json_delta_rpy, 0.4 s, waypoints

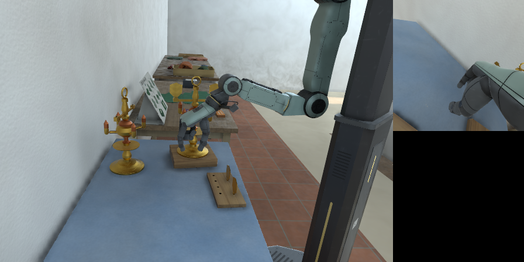R 307 401 186, 2 3 -100, 50 86 4, 28, tips 20 23 149, 20 89 150, 8 52 89, -14 49 80. Base. Camera -375 1058 602, 66 -66 -35, -69 -72 5

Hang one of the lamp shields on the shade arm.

{"arm": {"position": {"x": -9.6, "y": -2.4, "z": -8.7}, "rotation": {"roll": 0.4, "pitch": 0.3, "yaw": 2.0}, "thumb": {"thumb_x": 0.5, "thumb_y": -0.4, "thumb_z": -0.1}, "index": {"index_x": -0.1, "index_y": -0.3, "index_z": 0.0}, "middle": {"middle_x": -0.1, "middle_y": 0.0, "middle_z": 0.1}, "ring": {"ring_x": -0.1, "ring_y": 0.1, "ring_z": -0.6}}}
